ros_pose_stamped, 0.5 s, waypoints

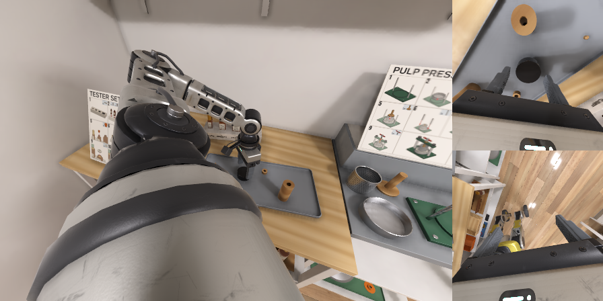R 292 -278 362, 0 0 -100, 0 -100 0, 110. L 285 414 52, -1 0 -100, 6 100 0, 70. Base. Head 68 43. Camera 71 77 516, 27 67 -69, 93 -38 0
right_pose: {position: {x: 0.2925, y: -0.2782, z: 0.3623}, orientation: {x: 1.000, y: 0.000, z: 0.000, w: 0.000}}
right_gripper: {position: 0.1100}
left_pose: {position: {x: 0.2848, y: 0.4144, z: 0.0521}, orientation: {x: -0.028, y: -1.000, z: 0.002, w: 0.003}}
left_gripper: {position: 0.0697}
base: {forward: 0.0000, left: 0.0000, turn_left: 0.000}
head: {pan: 1.186, tilt: 0.756}

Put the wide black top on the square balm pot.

right_pose: {position: {x: 0.2924, y: -0.2783, z: 0.3623}, orientation: {x: 1.000, y: 0.000, z: 0.000, w: 0.000}}
left_pose: {position: {x: 0.2864, y: 0.4161, z: 0.0262}, orientation: {x: -0.028, y: -1.000, z: 0.002, w: 0.003}}
head: {pan: 1.185, tilt: 0.755}
